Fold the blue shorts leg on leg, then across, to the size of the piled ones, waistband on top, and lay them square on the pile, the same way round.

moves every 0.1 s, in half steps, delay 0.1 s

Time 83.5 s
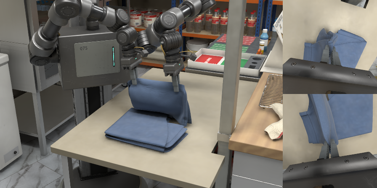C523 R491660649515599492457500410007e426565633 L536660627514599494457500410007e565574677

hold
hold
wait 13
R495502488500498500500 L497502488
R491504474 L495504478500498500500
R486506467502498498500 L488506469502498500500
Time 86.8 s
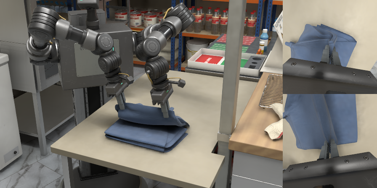C523 R478678617522597507459516410007e405582604 L523678597520598508459516410007e535588641

R484524469506500498500 L486524469504500498500
R486524471 L486522471504498498500
R487522473504500498500 L487520473504500498500
R487520475504500498500 L489520475504500498500
R487516477504500498500 L491518476
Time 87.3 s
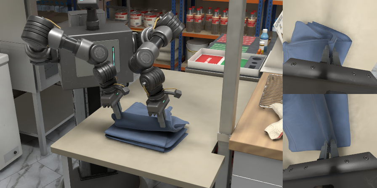C523 R475683610524596511459520411007e401587600 L520683590522597512459520411007e526594636

R489514481 L491514480502500498500
R493510490 L493508488
R498504496
hold
hold
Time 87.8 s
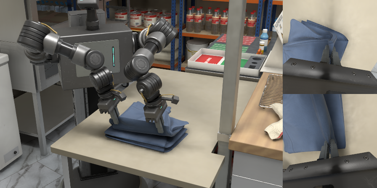C523 R473687606525596512459522411007e399591598 L518686586523596514459522411007e520598632

hold
hold
R496502496502500500500 L496504494
R489506491 L491506490502500500500
R485510485502500500500 L487510485
R483512483502498498500 L485512483502500498500
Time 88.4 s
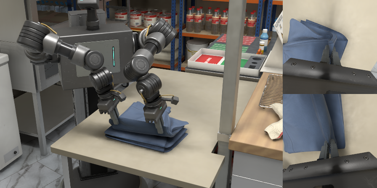C523 R472687605525596513459523412007e397592597 L517687585523596514459523412007e517600631

R485512483504500498500 L485512483502500498500
R485512485 L487512485502500498500
R487512485502500500500 L489512485502500498500
R489512487 L491510486
L493506490502500500500
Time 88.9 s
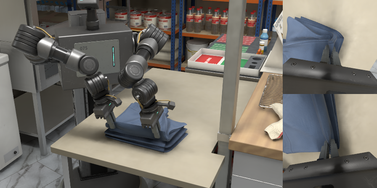C523 R469690602527595516460526412007e393595595 L514690581524596516460525412007e508605628

hold
hold
hold
R498502496500500502533 L500498498500500500533
R498500496 L500496498
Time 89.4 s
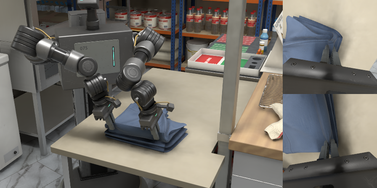C523 R468690601527595516460526412007e393595595 L513690580524596517460526412007e507606628

R496496496 L498494496
R498492498 L498492496
R498486496 L498486496
R498482494 L498482494
R495474490498500500500 L495474490498500500500
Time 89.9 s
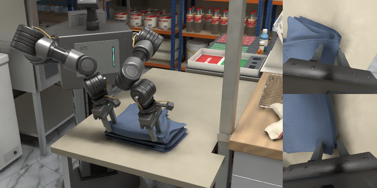C523 R467688600526595516460526412040e393594595 L513688579524596517460526412040e506606628

R495466488496500500500 L493466488496500502500
R495454488494500502500e493460518 L493454488494500502500
R495442488490500505500e499450526 L495442488492500504500
R495432490488500505500e502444532 L495432490488500505500
R496426492486500507500 L497426490486500507500
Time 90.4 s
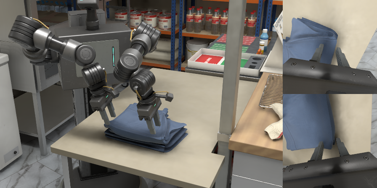C523 R466678597524596511459521411040e391586599 L511678576522597513459521411040e503601630

R498420494484500507500 L498420494484500507500
R500418498484500509500 L498418500482500507500e538428534
R502422504484500509500 L500420504482500507500e540424542
R502434508486500507500 L502432506486500507500e534436540
R502460506490500505500 L502460506492500504500e521464525
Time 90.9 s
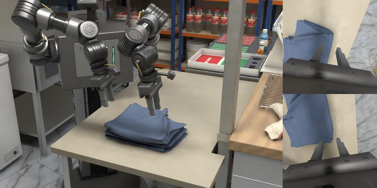C523 R466657597518598497458505409040e393569611 L511657576516599498458505409040e513582639

Le509486510
R500500496500500500500
hold
hold
R488484505500500500540 L500484506500500502540
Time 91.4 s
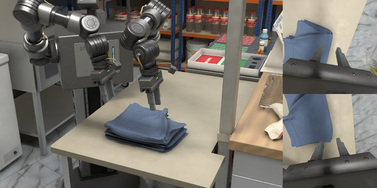C523 R466655596517598496458503409040e394568613 L511655576515599497458504409040e514580640

R478470505498500500540 L498470508498500502540
R470458504498500500540 L499458510498500500540
R466454504498500502540 L497452512498500500540
R462450504498500502540 L497448514498500500538
R462448506498500502537 L499448514498500502500
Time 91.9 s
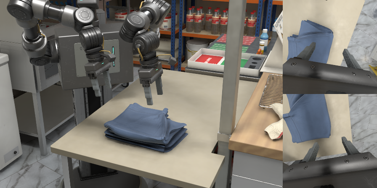C523 R459645597517598494458502409087e386562617 L511645578514599495458502409101e513575644

R464448506 L499450514498500502500e489466527
R464450506498500500500 L499450514e485464529
R468456504 L499454512498500500500e485470525
R472462503498500502500 L499462510
R484476501 L500478506
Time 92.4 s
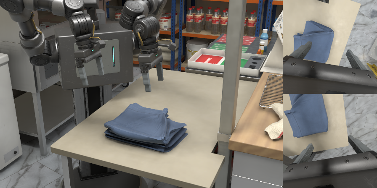C523 R451634599516598493458500409110e377557623 L510634582514599494458500409110e511567650

L502492502
R500500500500500500500
hold
hold
hold
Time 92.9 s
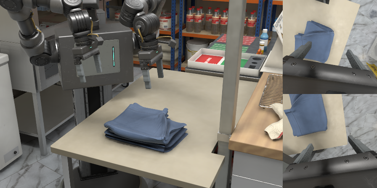C523 R450633599516598493458500409110e377556624 L511633582514599494458500409110e510567651

hold
hold
hold
hold
hold
hold
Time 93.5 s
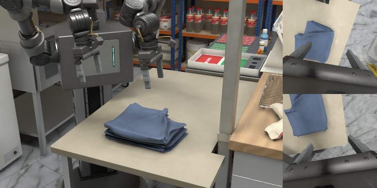C523 R450633599516598493458500409110e377556624 L511633582514599494458500409110e510567651

hold
hold
hold
hold
hold
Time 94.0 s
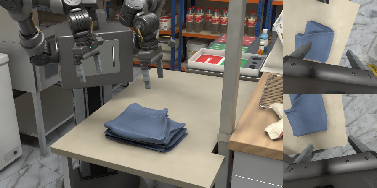C523 R450633599516598493458500409110e377556624 L511633582514599494458500409110e510567651

done
